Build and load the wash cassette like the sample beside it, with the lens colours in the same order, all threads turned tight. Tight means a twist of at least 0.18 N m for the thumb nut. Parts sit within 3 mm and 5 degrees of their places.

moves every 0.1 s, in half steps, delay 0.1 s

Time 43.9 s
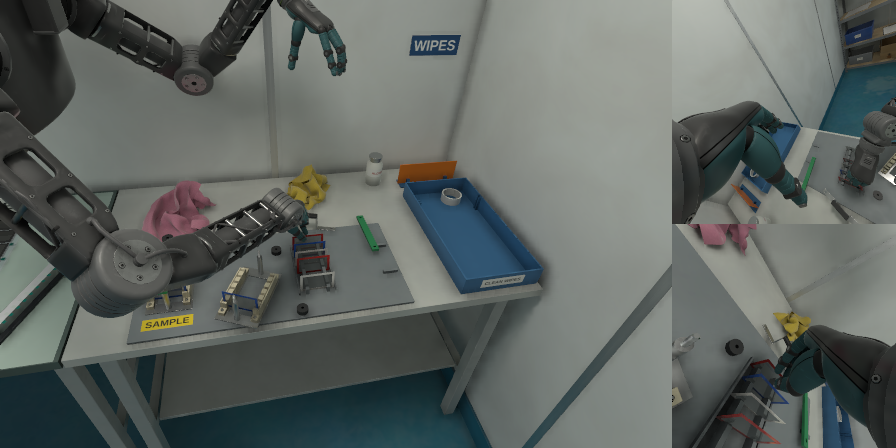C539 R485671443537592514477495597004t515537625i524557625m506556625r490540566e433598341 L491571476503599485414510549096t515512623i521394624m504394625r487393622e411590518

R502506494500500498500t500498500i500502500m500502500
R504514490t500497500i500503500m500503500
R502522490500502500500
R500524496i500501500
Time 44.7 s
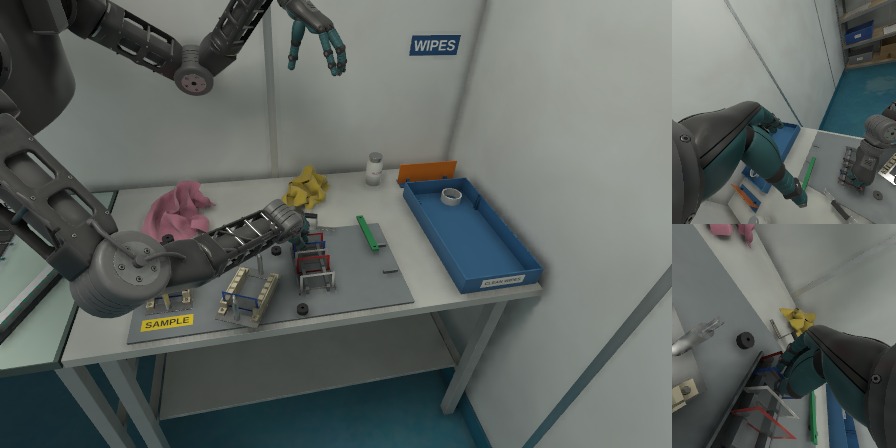C539 R486677441538592513478495597010t515534625i524559625m506559625r490540566e432599342 L491571476503599485414510549096t515512623i521394624m504394625r487393622e411590518

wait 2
Rt500506500i500495500m500495500
hold
Rt500506500i500495500m500495500
Rt500505500i500494500m500495500
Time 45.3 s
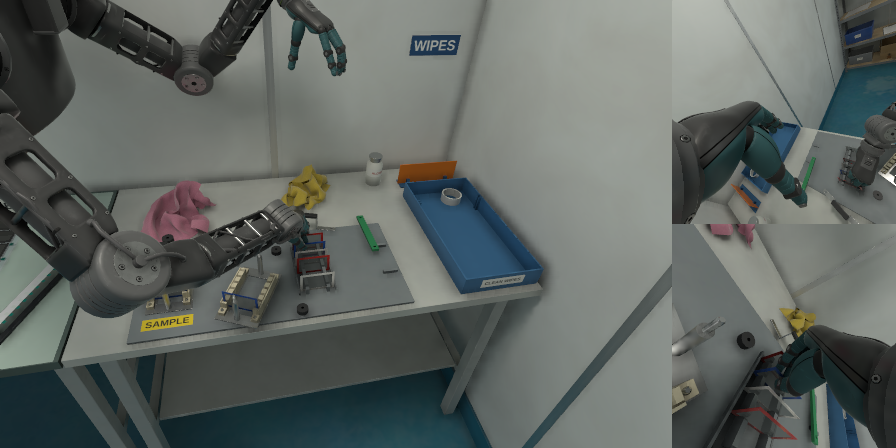C539 R486677441538592513478495597003t515538625i524556626m506556625r490540566e431599342 L491571476503599485414510549096t515512623i521394624m504394625r487393622e411590518

R500492500t501504499i500498500m500499500
R500480500t501508497i499497498m500498498r500500498
R500464498r500500497
R498448496t501508497i499496498m500496498
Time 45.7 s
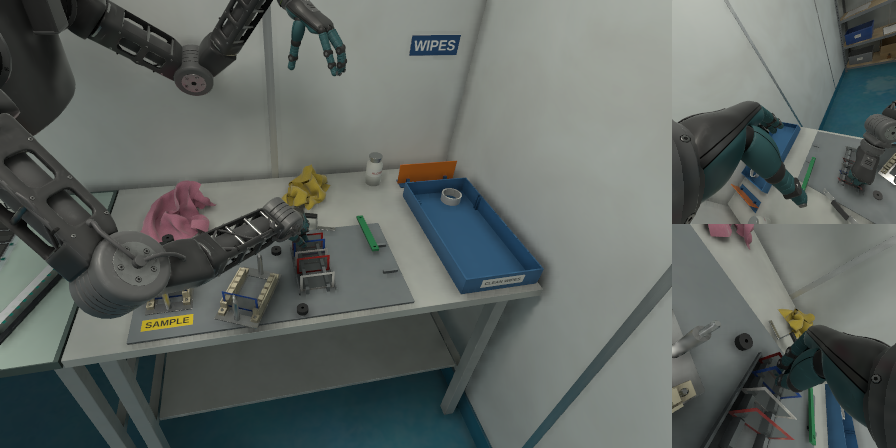C539 R485675441538592513478495597000t515541625i524553626m506554625r490540565e432599342 L491571476503599485414510549096t515512623i521394624m504394625r487393622e411590518

R488436484500504500500t501507498r500500497
R472430468500510500500r500500497
R455436449500516500500i499496499
R443448435500520500500r500501498
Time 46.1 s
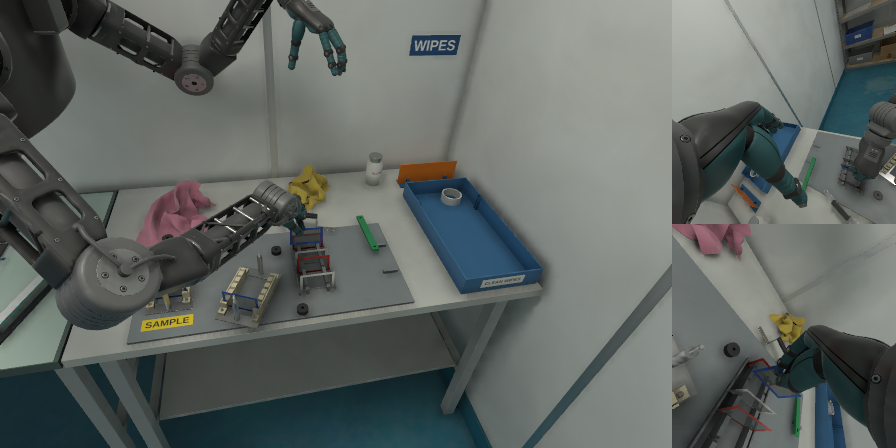C539 R483661438539591512481495598000t515542624i524553625m506554625r490540561e431596333 L491571476503599485414510549096t515512623i521394624m504394625r487393622e411590518

R435466429500522500500
R433480425500524500500
R433492425500524500500r500501499
R431502423500524502500
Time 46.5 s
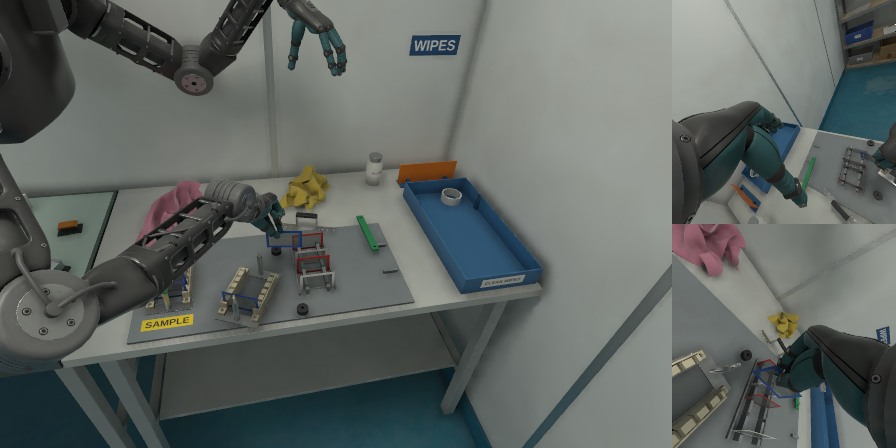C539 R469653422541591505497496600000t515542624i524553625m506554625r490541559e418593316 L491571476503599485414510549096t515512623i521394624m504394625r487393622e411590518

R433516427500522502500
R439530431500522500500
R451540445500518500500
R465546460500512500500
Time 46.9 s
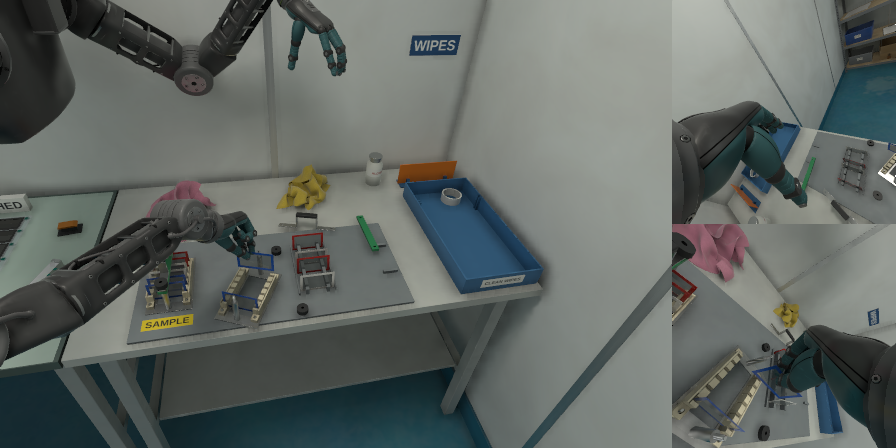C539 R455655406541591498514496599000t515542624i524553625m506554625r490542559e402588303 L491571476503599485414510549096t515512623i521394624m504394625r487393622e411590518

R482544476
R492534490498504500500
R498522498
R500510500500500500500
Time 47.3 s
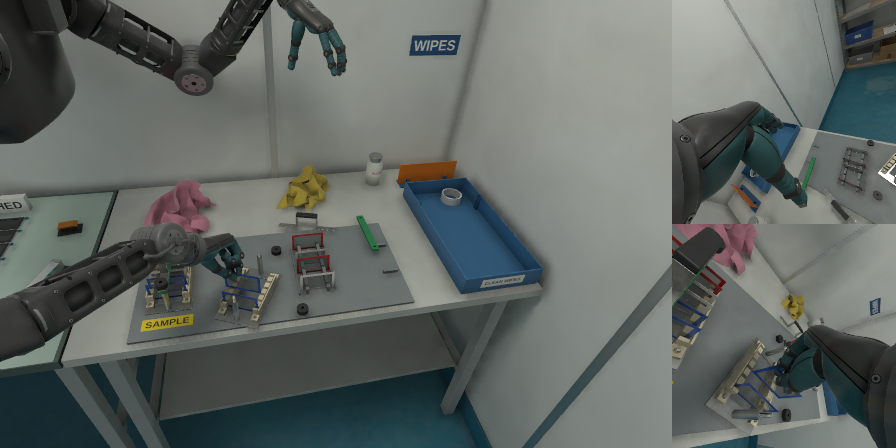C539 R449664400541591495520496598000t515542624i524553625m506554625r490542559e394589301 L491571476503599485414510549096t515512623i521394624m504394625r487393622e411590518

R500502500
hold
hold
R500500500500502500500
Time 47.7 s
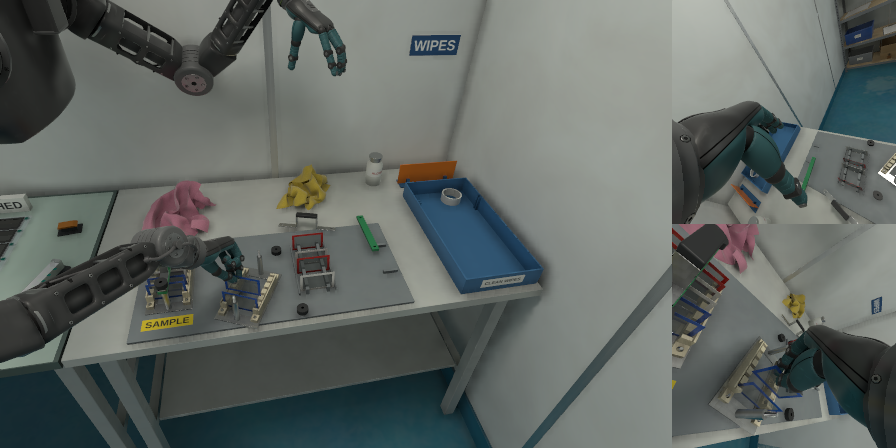C539 R449665400541591495520496598000t515542624i524553625m506554625r490542559e394590302 L491571476503599485414510549096t515512623i521394624m504394625r487393622e411590518

R500502496502504498500
R500506496
R500510498502502500500
R502510500
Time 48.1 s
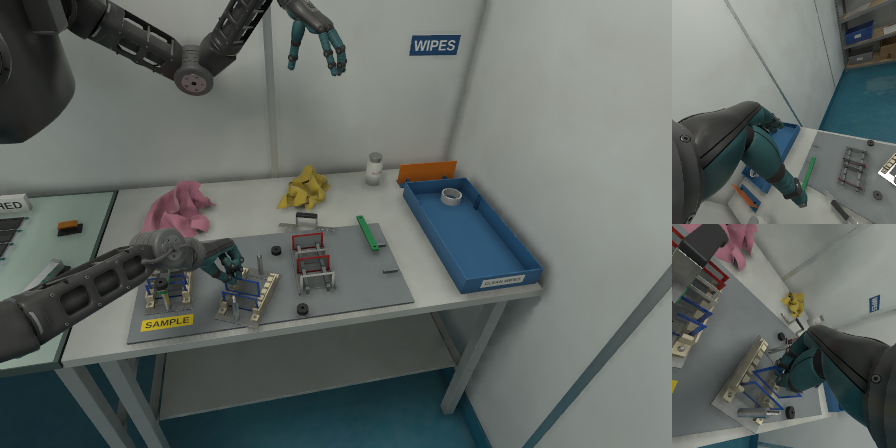C539 R449666400541591495522495597000t515542624i524553625m506554625r490542559e392590302 L491571476503599485414510549096t515512623i521394624m504394625r487393622e411590518

R500510500
R498510500
R500512500
R500512500
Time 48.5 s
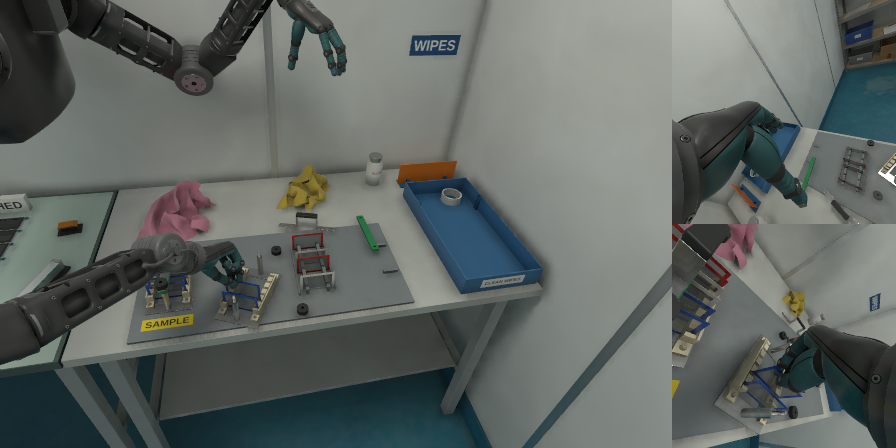C539 R449669400541591496522495597000t515542624i524553625m506554625r490542559e392591302 L491571476503599485414510549096t515512623i521394624m504394625r487393622e411590518

R500510500
R500510500
R500510500
R500510500
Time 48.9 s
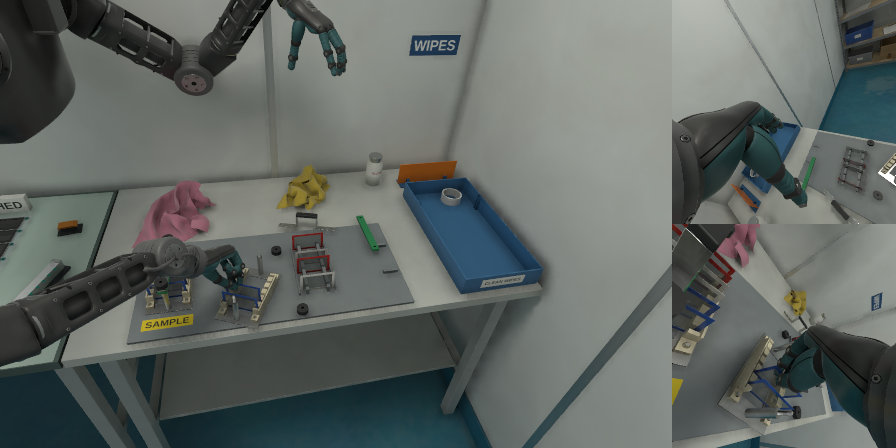C539 R449671400541591496522495597000t515542624i524553625m506554625r490542559e391592303 L491571476503599485414510549096t515512623i521394624m504394625r487393622e411590518

R500512500
R500510500
R500506500
hold
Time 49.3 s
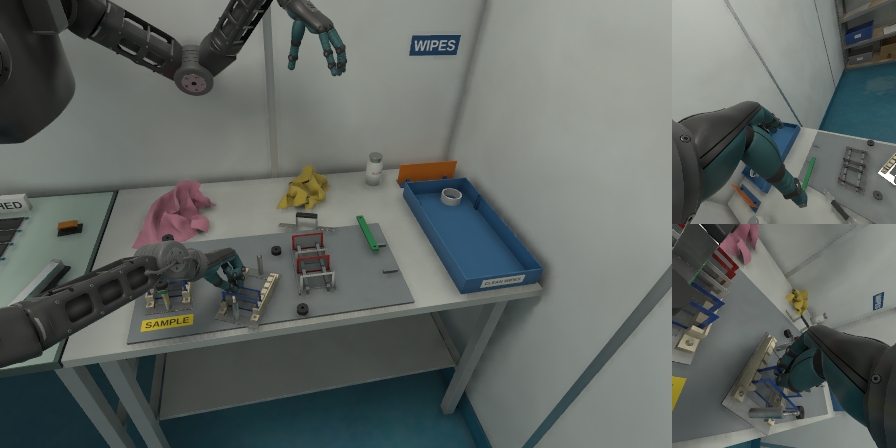C539 R449673400541591495522495597000t515542624i524553625m506554625r490542559e391593304 L491571476503599485414510549096t515512623i521394624m504394625r487393622e411590518

R498504500
R498504500
R500504500
hold
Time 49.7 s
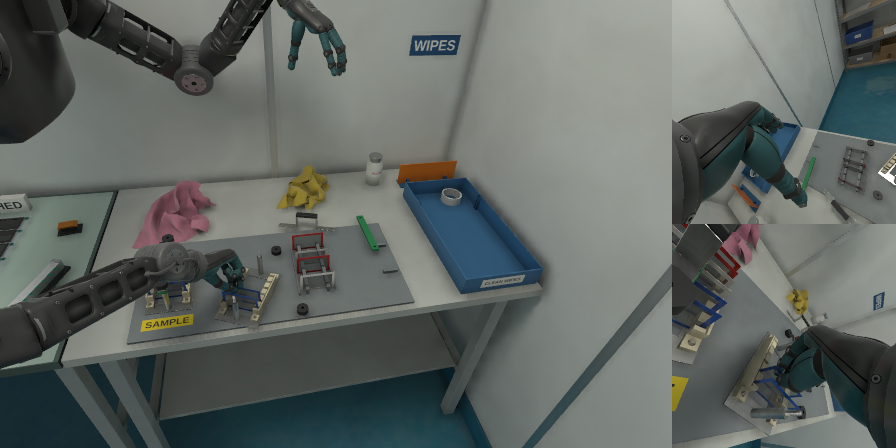C539 R449674400541591496522495597000t515542624i524553626m506554625r490542559e391594304 L491571476503599485414510549096t515512623i521394624m504394625r487393622e411590518

R500502500
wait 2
Rt500505498i499497499m500497499
Rt500502500i500499500m500499500
Rt500499500i500501500m500501500
Rt500497500i500503500m500503500
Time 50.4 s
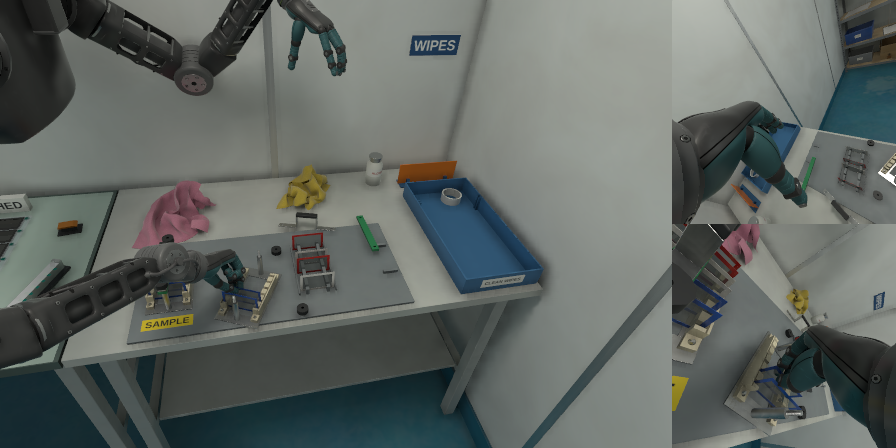C539 R449674400541591496522495597000t515541625i524553626m507554625r490542559e391594304 L491571476503599485414510549096t515512623i521394624m504394625r487393622e411590518

Ri500504500m500504500
Rt500498500i500503500
Rt500498500m500500499
Rm500499500
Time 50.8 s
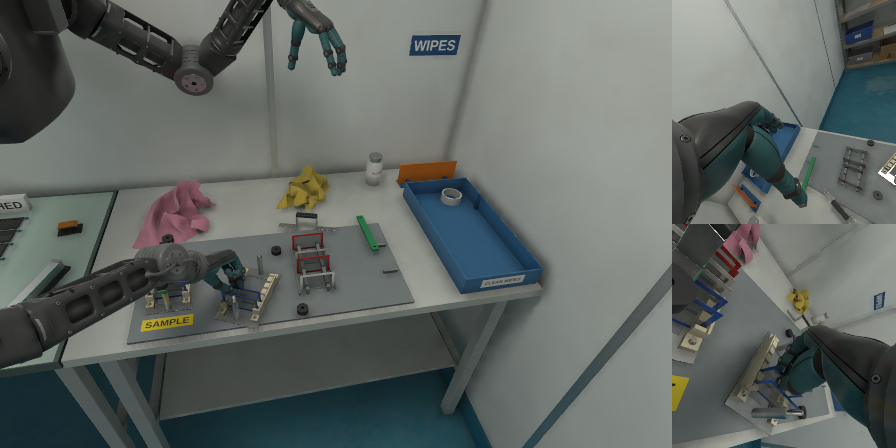C539 R449674400541591495522495597003t514539624i524557626m507557625r490542559e391594304 L491571476503599485414510549096t515512623i521394624m504394625r487393622e411590518

R500498500t501498500
R500484500
R504470500500498500500
R522466506500492498500t500499500r500499502
R544468513498486494500r500499505
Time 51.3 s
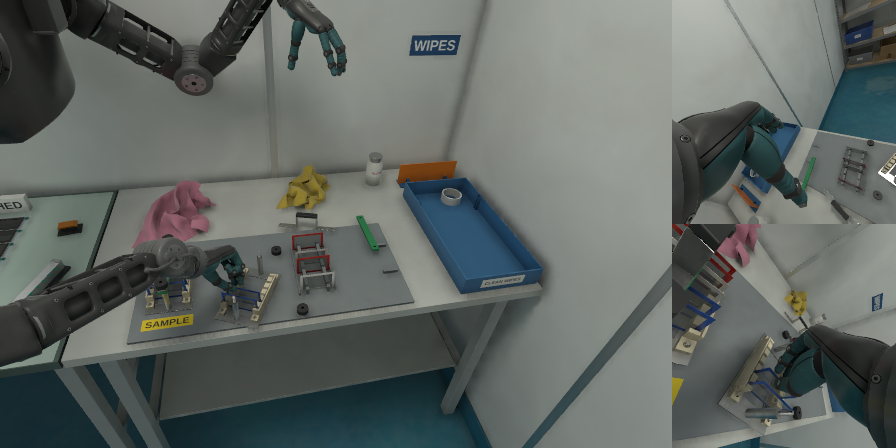C539 R450670400541591496521495598005t515537624i524557626m507557625r490542559e392592303 L491571476503599485414510549096t515512623i521394624m504394625r487393622e411590518

R568478523498480492500r500499505
R582490529498474492500r500499504
R590496531498470490500r500500503
R590500529500470490500r500500502
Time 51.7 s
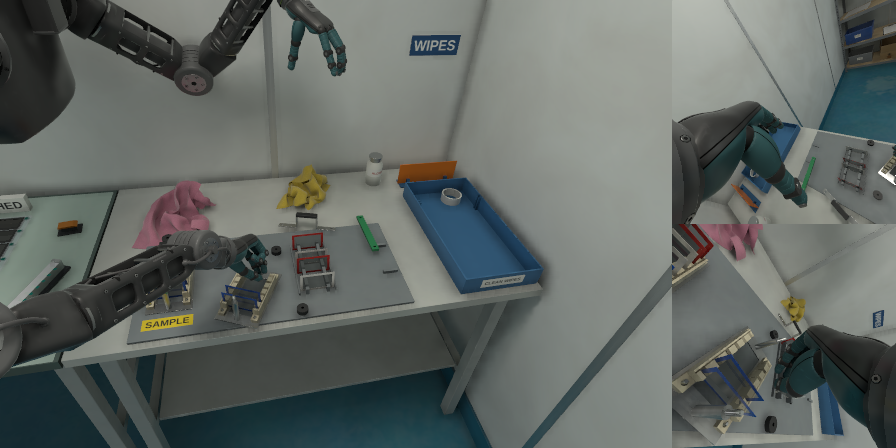C539 R465666405547588502504496600005t515536624i524557626m507556625r490540564e406589305 L491571476503599485414510549096t515512623i521394624m504394625r487393622e411590518

R584502527500472490500
R578504525500474492500e589462539
R564506519500480494500e573466537
R550506515500486494500e558468533
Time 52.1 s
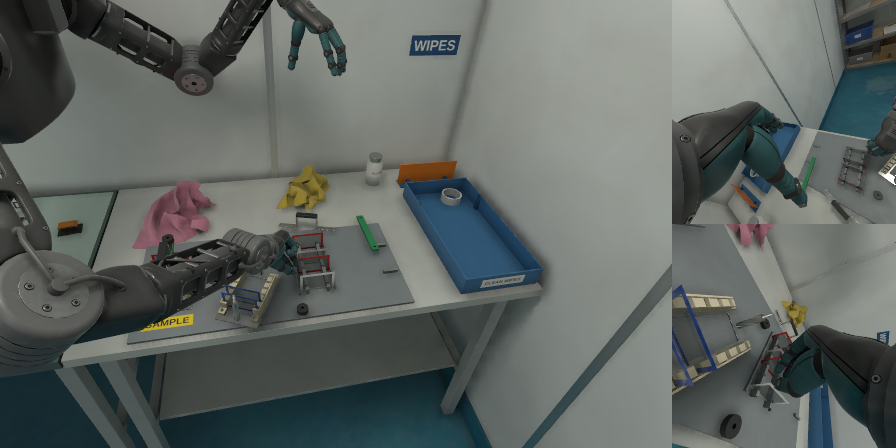C539 R484667410551585512484496599005t515536624i524557626m507556625r490540566e427582313 L491571476503599485414510549096t515512623i521394624m504394625r487393622e411590518

R538508509500488496500e542476529
R526512508500492498500e522494522
R514516504500496498500
hold
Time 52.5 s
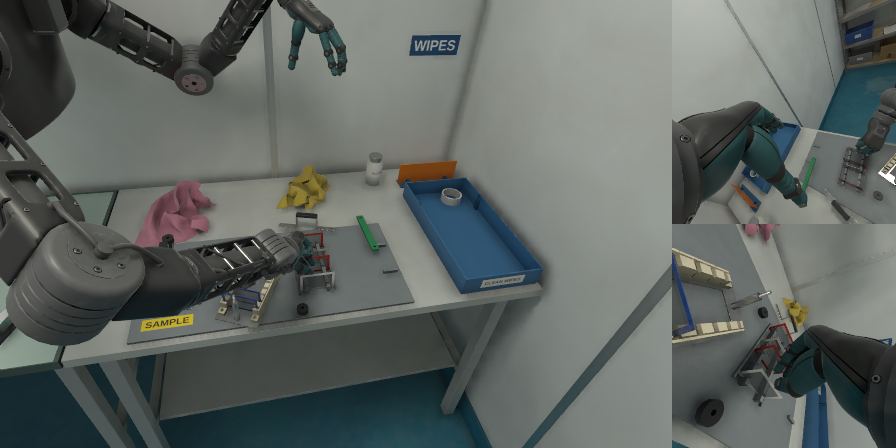C539 R491669413552584516477496597005t515536624i524557626m507556625r490540566e436578319 L491571476503599485414510549096t515512623i521394624m504394625r487393622e411590518

R500502500
hold
hold
hold
R500502500t500499500i500501500m500502500
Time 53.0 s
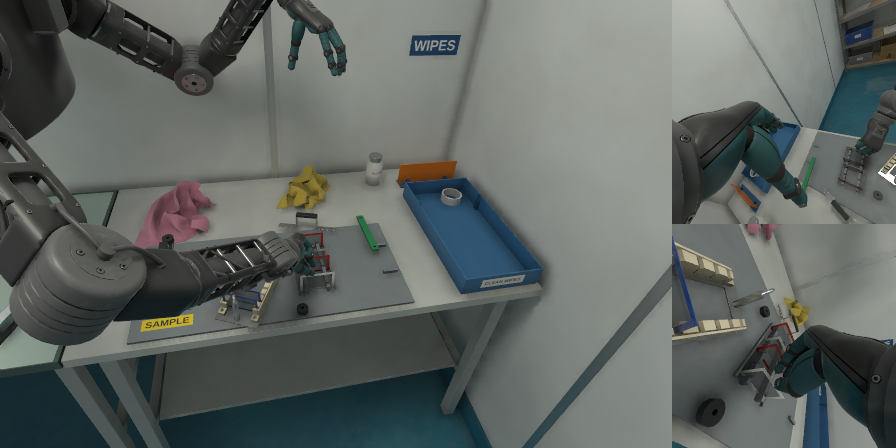C539 R491670413553584516476496597005t515536624i524557626m507556625r490540566e436579320 L491571476503599485414510549096t515512623i521394624m504394625r487393622e411590518

R502508500502500500500t500498500i500502500m500503500
R502516500502502500500
R502524500502502500500
R502524500
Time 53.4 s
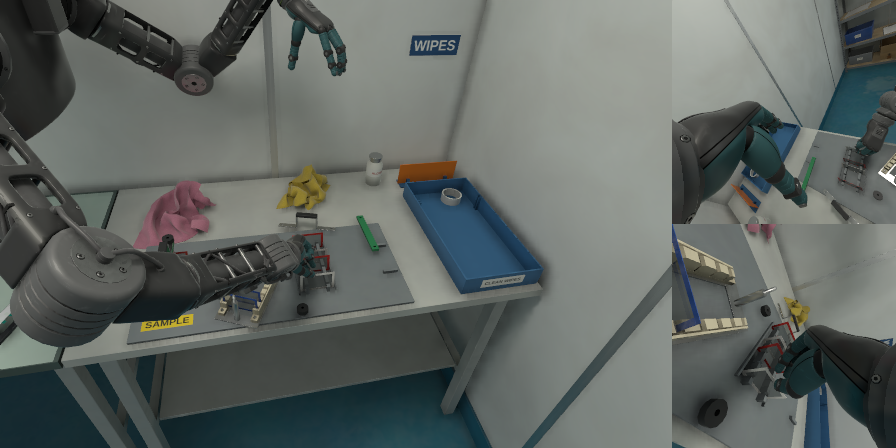C539 R492672413553584516477495597009t515535624i524559626m507559625r490540566e435580320 L491571476503599485414510549096t515512623i521394624m504394625r487393622e411590518

R500520500
R500514500
R500508500
hold
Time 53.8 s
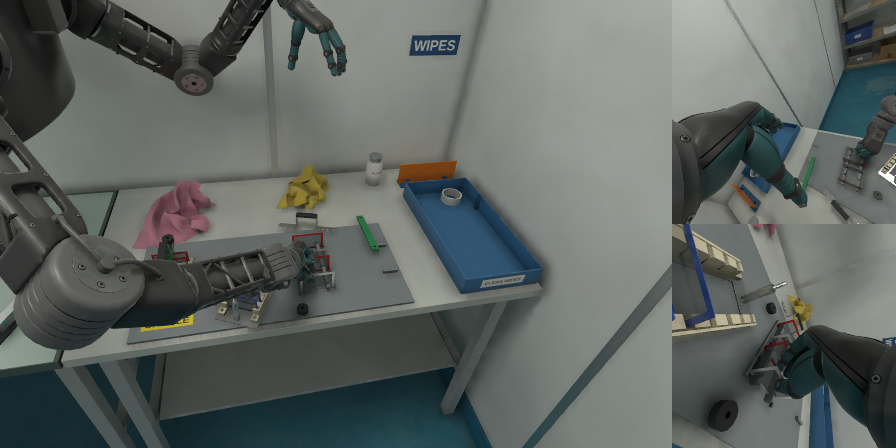C539 R492676413553583517477495597010t515535624i524559626m507559625r490540566e433585322 L491571476503599485414510549096t515512623i521394624m504394625r487393622e411590518

hold
hold
Rt500505500i500494500m500495500
hold
Rt500505500i500494500m500495500
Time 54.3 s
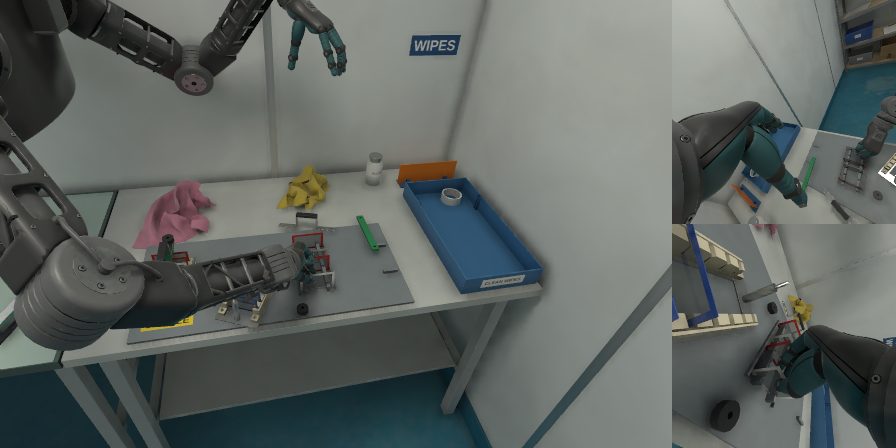C539 R492677413553583517477495597005t515537624i524557626m507557626r490540566e433585322 L491571476503599485414510549096t515512623i521394624m504394625r487393622e411590518

Rt500505500i500495500m500495500
R500494500t500503499i499498499m500499499
R500482502t501506497i499497498m499499498r500500497
R496470500i499498498
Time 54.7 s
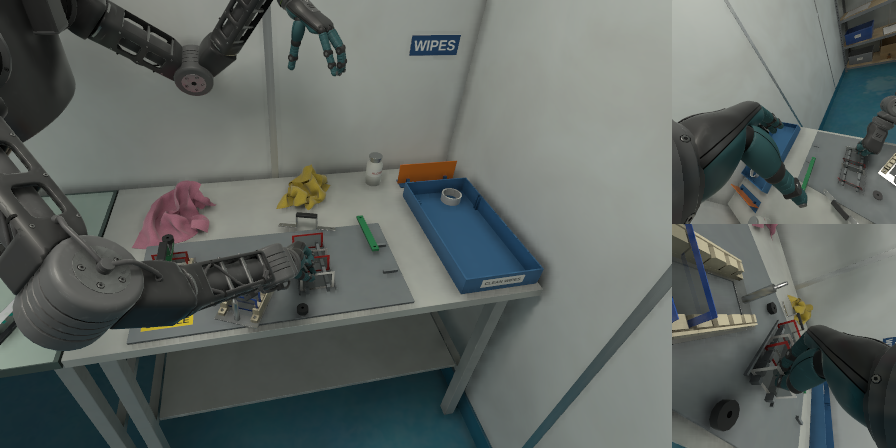C539 R492676413553583517477495597000t515539625i523551626m507553625r490540566e433585322 L491571476503599485414510549096t515512623i521394624m504394625r487393622e411590518

R488462498500502500500t501510497i500497499m500495499r500500497
R478460498500504502500t501510498i500498499m500496500r500500497
R468468498500508502500t501509498
R460482495500512500500r500500497
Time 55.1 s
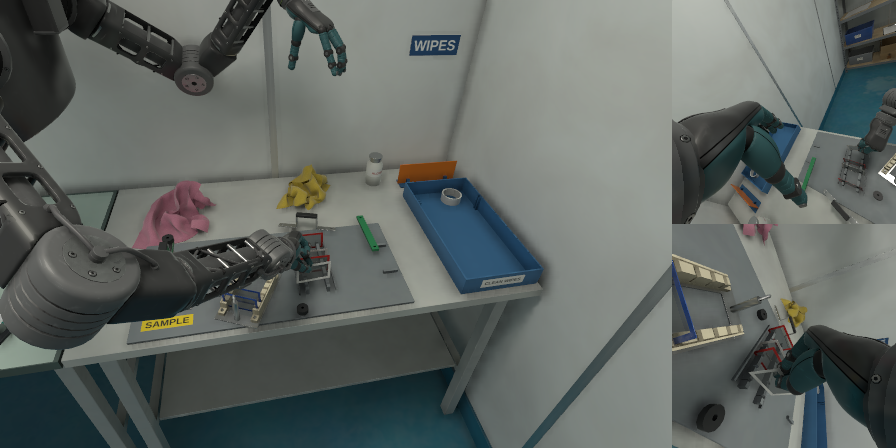C539 R489668412553583515479495598000t515539625i523549625m506552625r490541561e435578318 L491571476503599485414510549096t515512623i521394624m504394625r487393622e411590518

R456488491500514500500
R458488491500516500500i500501500m500496498r500501498
R444488489500520500500e430532475
R422492485500524500500e422528471
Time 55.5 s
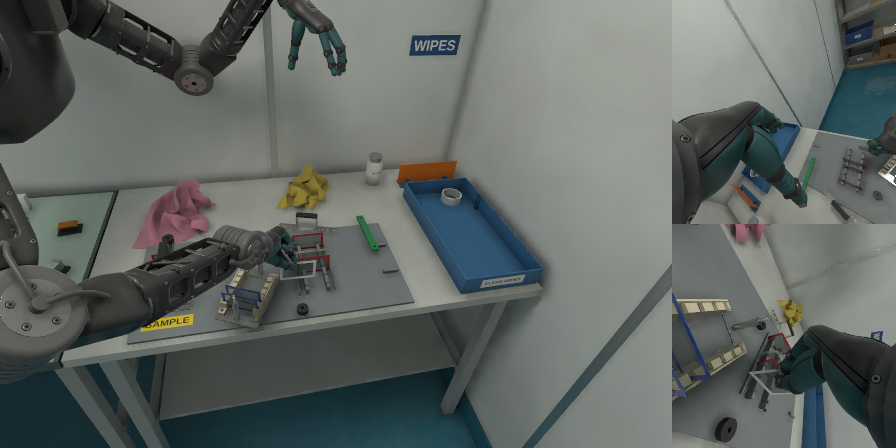C539 R479665411554584509490496599000t514539625i523549625m506552625r490541559e421586312 L491571476503599485414510549096t515512623i521394624m504394625r487393622e411590518

R412492483500526498500e406532475
R412496483500528498500e396536483
R422500485500526498500m499495498e404530491
R434504487500522498500e418524497
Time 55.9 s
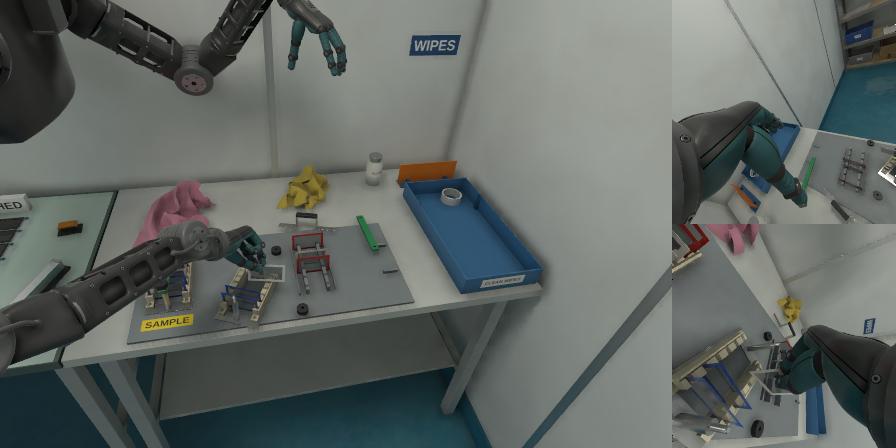C539 R460663407555583498510496599000t514539625i523549625m507552625r490542558e402593307 L491571476503599485414510549096t515512623i521394624m504394625r487393622e411590518

R454510491500516500500
R472516494500510500500
R488512498
R496506500
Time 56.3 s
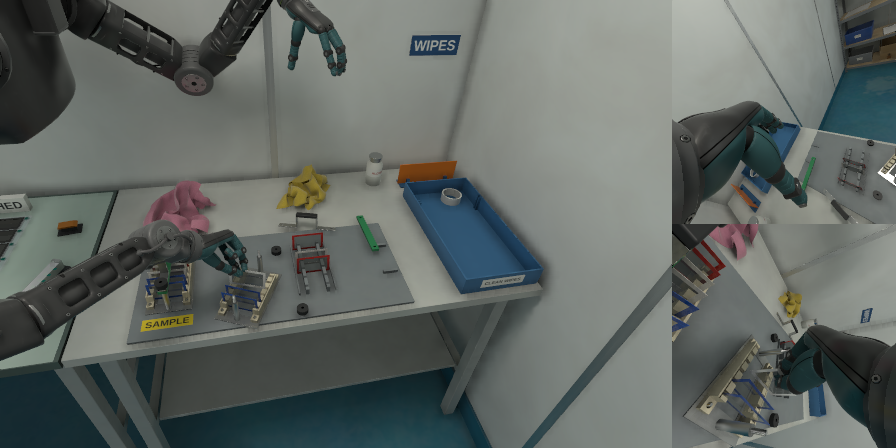C539 R451665405555583492520496598000t514539625i523549625m506551625r490542558e388597307 L491571476503599485414510549096t515512623i521394624m504394625r487393622e411590518

hold
hold
hold
R498502502500506496500
R496504502504518490500
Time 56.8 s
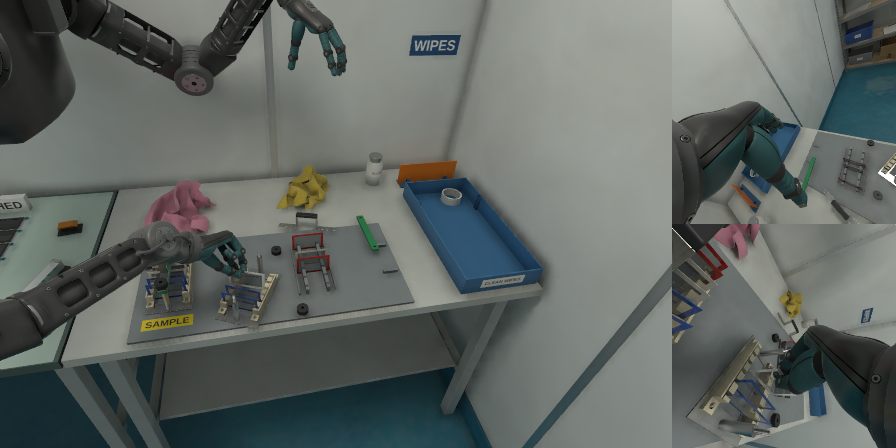C539 R451666405556583492520496598000t514539625i523549625m506551625r490542558e388597307 L491571476503599485414510549096t515512623i521394624m504394625r487393622e411590518

R494508502504518490500
R496510500502510496500
R504510498
R502510498
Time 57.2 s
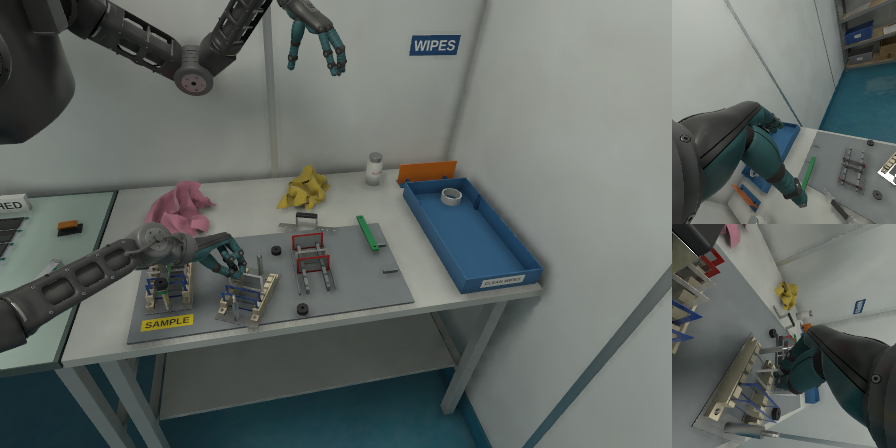C539 R450667405559580488529492595000t514539625i523549625m506551625r490542558e378602311 L491571476503599485414510549096t515512623i521394624m504394625r487393622e411590518

R498510500
R498510500
R500512500
R500512500
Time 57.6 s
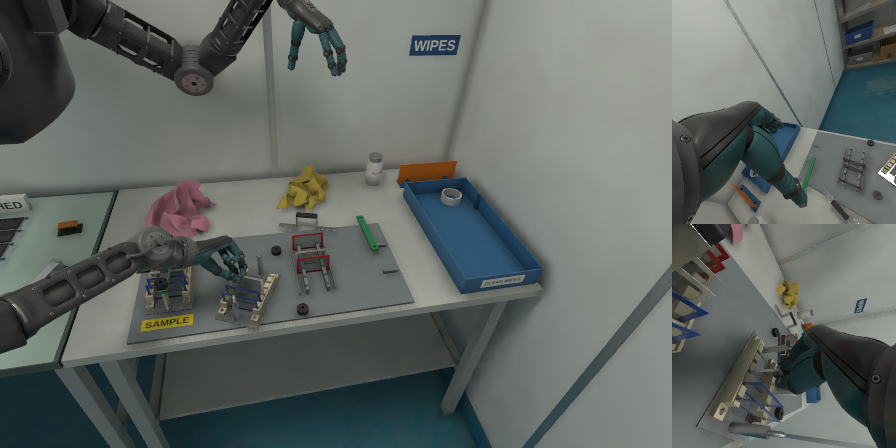C539 R450670405559580488529492595000t514539625i523549625m506551625r490542558e377602312 L491571476503599485414510549096t515512623i521394624m504394625r487393622e411590518

R500510500
R500510500
R500512500
R500512500
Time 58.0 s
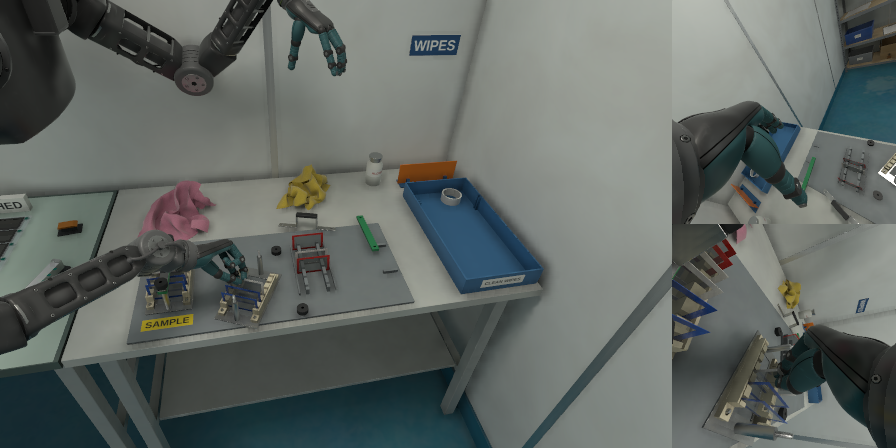C539 R450672405559580488529493595000t514539625i523549625m506551625r490542558e377603313 L491571476503599485414510549096t515512623i521394624m504394625r487393622e411590518

R500510500
R500506500
R500506500
hold
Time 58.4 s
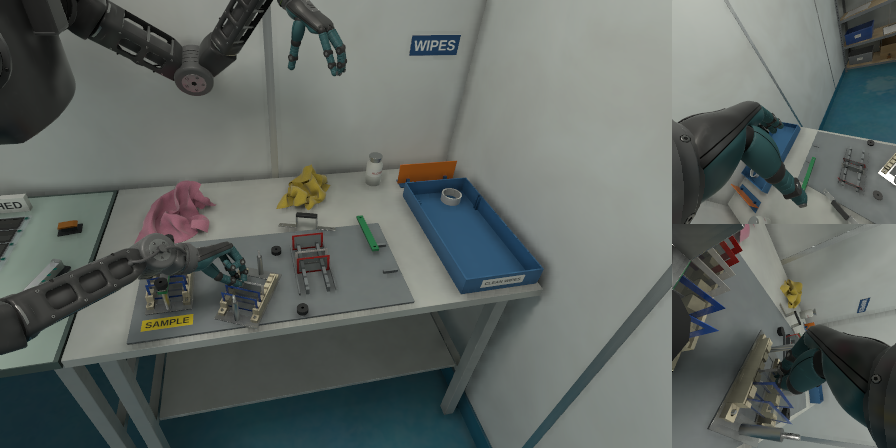C539 R450674405559580488529492595000t514539625i523549625m506551625r490542558e376604314 L491571476503599485414510549096t515512623i521394624m504394625r487393622e411590518

R500504500
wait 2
Rt502508498i501501500m500496498
Rt501503499i501500500m500498499
Rt500499500i500501500m500501500
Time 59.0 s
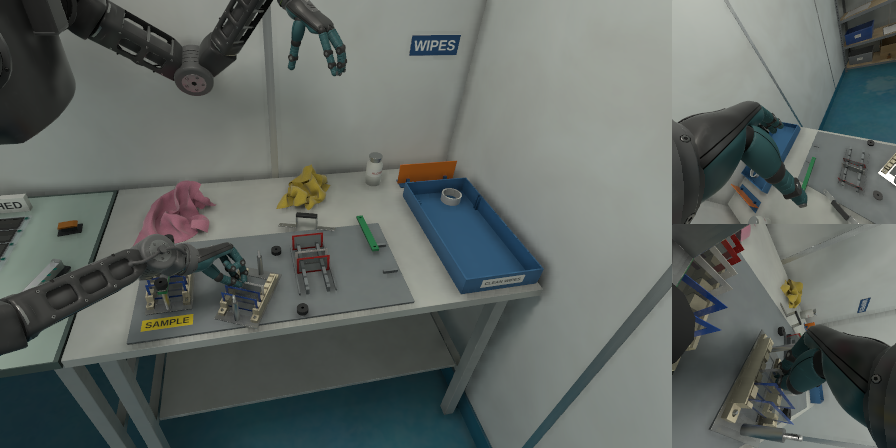C539 R450674405559580488529492595000t514539625i524549625m506551625r490542558e376604315 L491571476503599485414510549096t515512623i521394624m504394625r487393622e411590518

Rt500497500i501505502m500503500
Rt500496500i499504501m500505500
Ri500504501
Ri500504500
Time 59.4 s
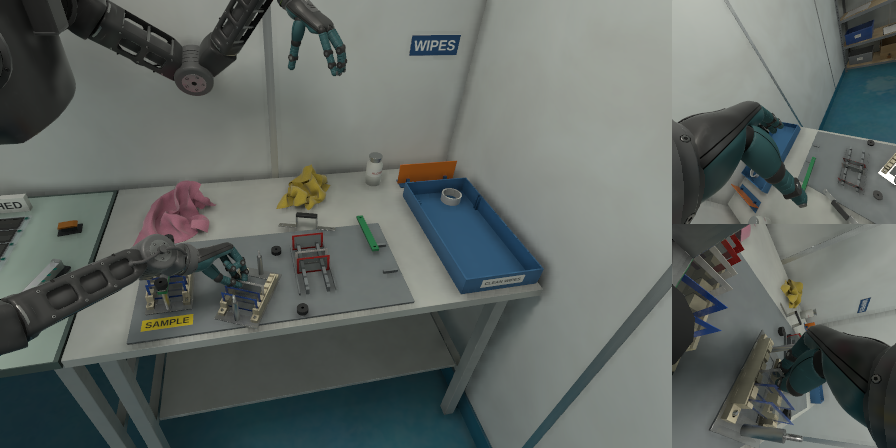C539 R450675406559580488529492595001t514537625i523550626m506555625r490542558e376604315 L491571476503599485414510549096t515512623i521394624m504394625r487393622e411590518

Rt500496500
hold
Rt500495500
R500500496
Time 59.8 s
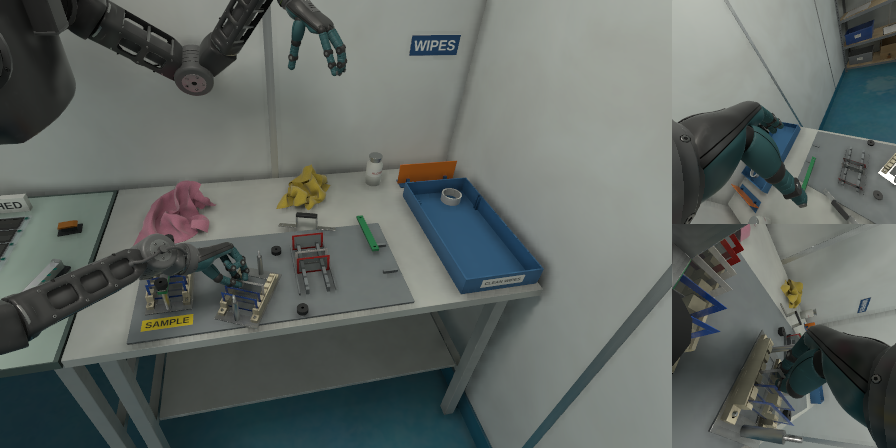C539 R450675406559580488529492595001t514537624i522550626m506556625r490542558e376604315 L491571476503599485414510549096t515512623i521394624m504394625r487393622e411590518

R500488496t501494501
R502470498
R516460512500492502500
R534456528500484504500t500502500i500506500r500499502
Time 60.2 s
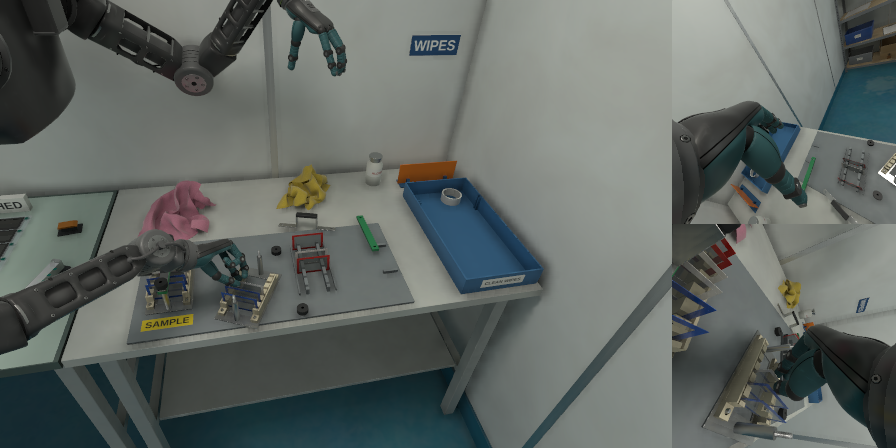C539 R450670406558580488529493595007t515531625i522550626m506556625r490542558e377603313 L491572476503599485414510549096t515512623i521394624m504394625r487393622e411590518

R557466543500476510500t500505500i501507501r500499504e600490501
R573480557500470514500t500505500i501508501r500499506e610496522
R581488567500466514500i501503500e615498538
R581494569500464514500t500502500r500500503e613494548
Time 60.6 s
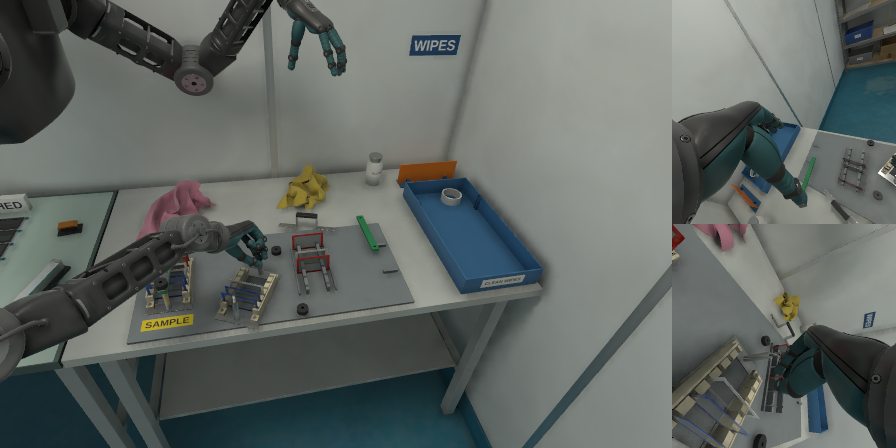C539 R464665416553585499511495599006t515535625i523558627m506556625r490540563e397602314 L491571476503599485414510549096t515512623i521394624m504394625r487393622e411590518

R579502565500464516500r500500502e615484554
R575506561498466516500e613474560
R567510553496472512500
R553514543498478510500
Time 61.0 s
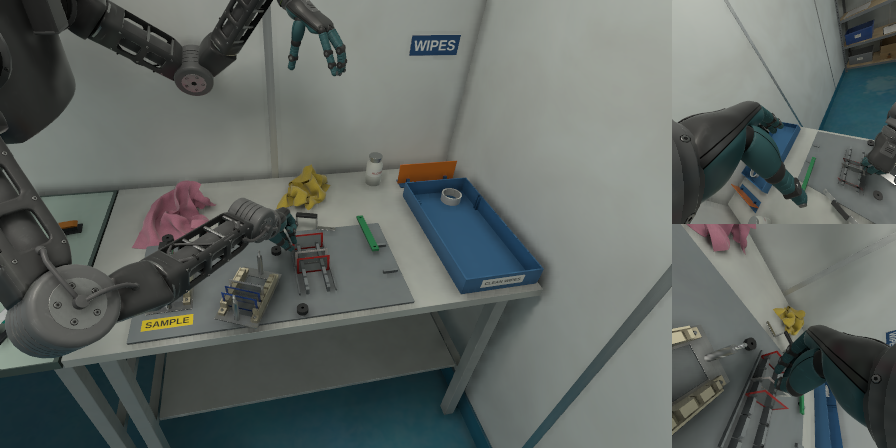C539 R481666430543590510486495599005t515537625i524557626m506556625r490540566e421599326 L491571476503599485414510549096t515512623i521394624m504394625r487393622e411590518

R532520528500484506500
R516520514500492502500
R504516504
R500506502
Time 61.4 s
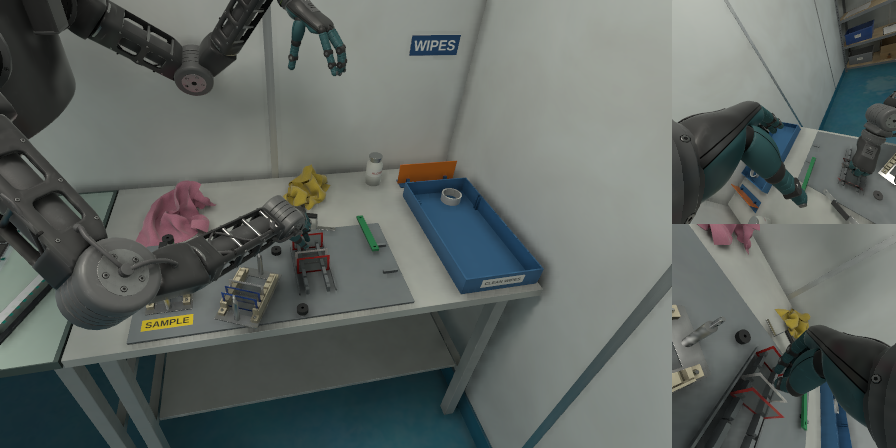C539 R487670435538592513477495597005t515537625i524557626m506556625r490540566e431597335 L491571476503599485414510549096t515512623i521394624m504394625r487393622e411590518

hold
hold
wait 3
R498502500
hold
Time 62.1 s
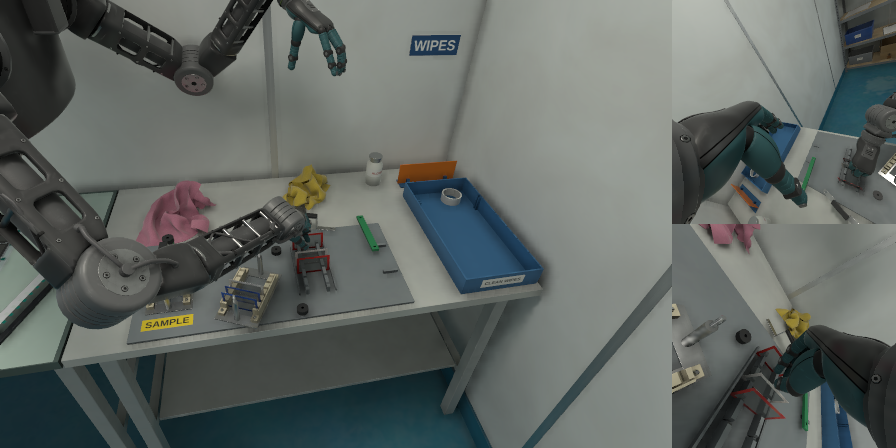C539 R487670435538591513477495597005t515537625i524557626m506556625r490540566e431597336 L491571476503599485414510549096t515512623i521394624m504394625r487393622e411590518

hold
hold
R502506494500500502500t500497500i500502499m500503500
R504512490
R504520492t500498500i500502500
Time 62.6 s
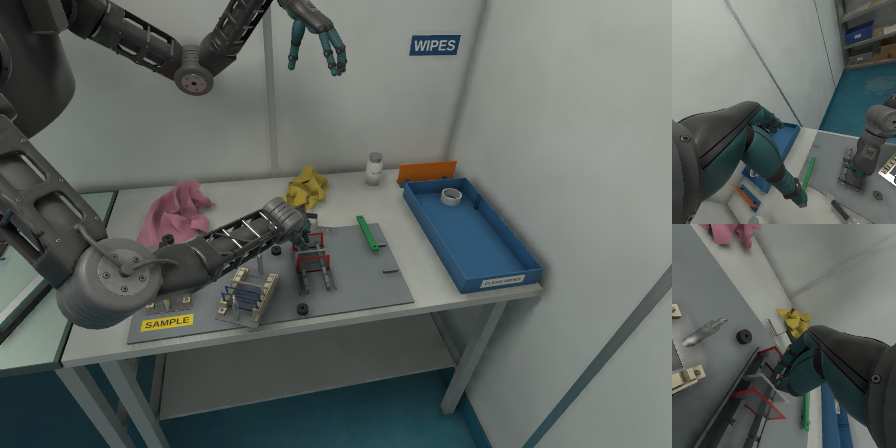C539 R487671435538592514477495597005t515536625i524557626m506557625r490540566e431597336 L491571476503599485414510549096t515512623i521394624m504394625r487393622e411590518

R502524496
R500522500
R500516500
hold
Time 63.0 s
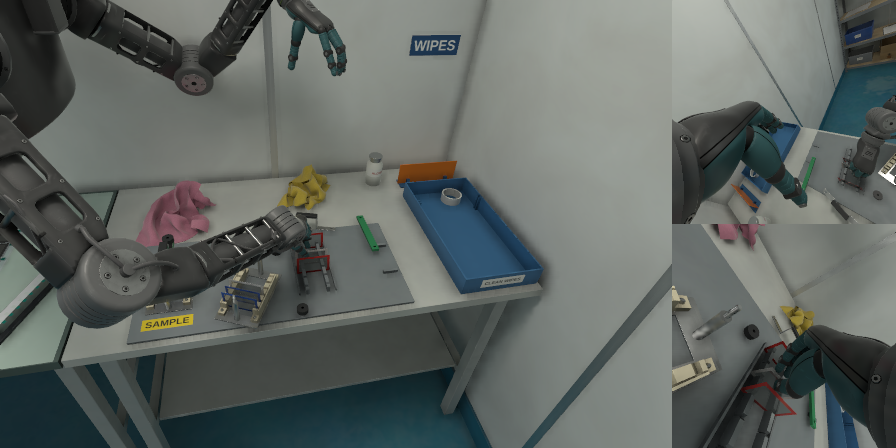C539 R487676434537592514478495597010t515534625i524559626m506559625r490540566e430598337 L491571476503599485414510549096t515512623i521394624m504394625r487393622e411590518

hold
R500500500
hold
Rt500506500i500494500m500495500
hold
Rt500506500i500494500m500495500
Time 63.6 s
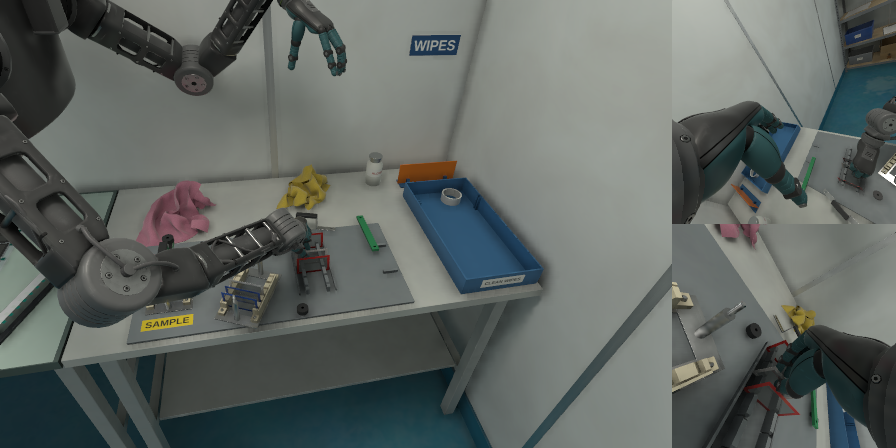C539 R487677434537592514477495597008t515535625i524558626m506558625r490540566e430598338 L491571476503599485414510549096t515512623i521394624m504394625r487393622e411590518

Rt500505500i500495500m500495500
R500498500t500504499i500497499m500499500
R500488500t501508497i499496498m500498498r500500497
R500472500
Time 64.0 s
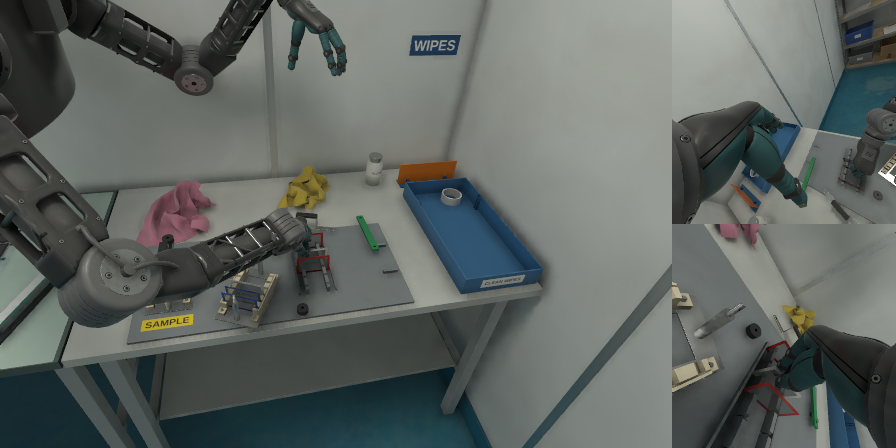C539 R487676434537592514478495597000t515540625i524553626m506553626r490540566e430598338 L491571476503599485414510549096t515512623i521394624m504394625r487393622e411590518

R498452498t501508497i499495498m500496498r500500497
R494440494498502500500r500500497
R478428484498508500500t501507498r500500497
R458424471500516500500
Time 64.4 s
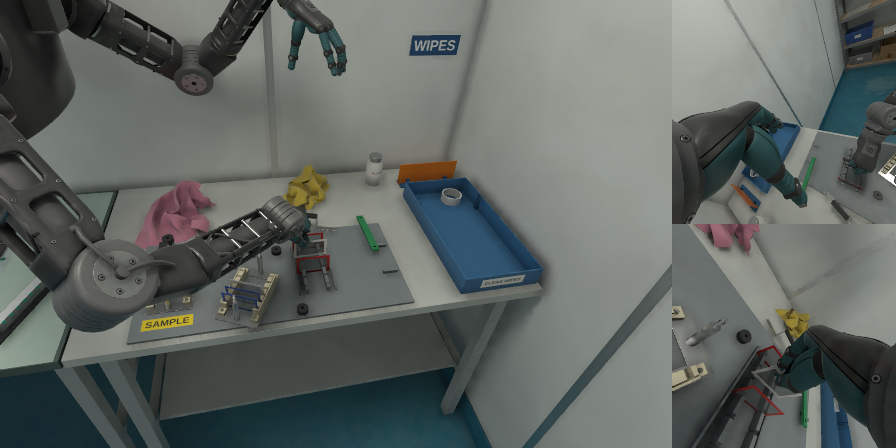C539 R487667433537592513478495597000t515541624i524552625m506554625r490540562e431596333 L491571476503599485414510549096t515512623i521394624m504394625r487393622e411590518

R435440457500522500500r500501498
R421458449500526500500
R415478445500530500500
R415496443500530500500t501508498r500501499
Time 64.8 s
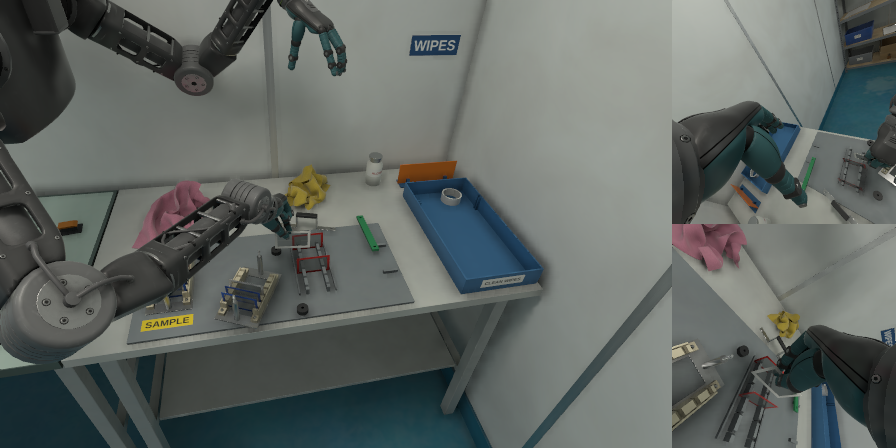C539 R474654425539592506493496600000t515541625i524552625m506553625r490541559e422593319 L491571476503599485414510549096t515512623i521394624m504394625r487393622e411590518

R419516447502530500500
R429532453502526500500
R448546465500518500500
R470550478498512500500
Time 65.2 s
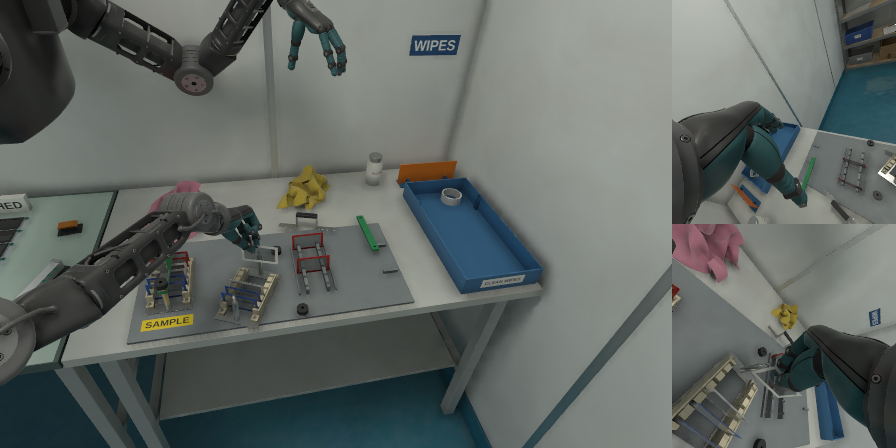C539 R456656413540592498515496599000t515541625i524552625m506553625r490542558e404594309 L491571476503599485414510549096t515512623i521394624m504394625r487393622e411590518

R486542490
R494530496500502500500
R498516498
hold
